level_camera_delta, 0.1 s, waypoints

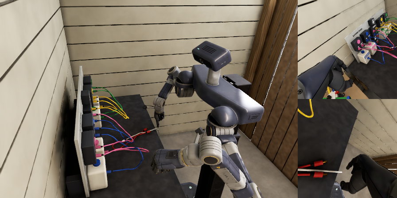R 88 965 1269, 9 96 -26, -2 26 97, 26, tips 15 18 124, 16 74 125, 7 44 74, -10 40 66, -22 39 59. L 58 628 554, -17 96 22, 95 22 -20, 12, tips 15 -28 124, 16 -66 125, 6 -44 75, -10 -40 66, -21 -39 59. Base. Camera 1014, 1 51 86, 100 -2 0

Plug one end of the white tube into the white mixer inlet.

R501515503502485507492t500505500i500495500m500500500r500501500l501500500 L500500500500500500499t500500500i500500500m500500500r500500499l501500499 B500500500
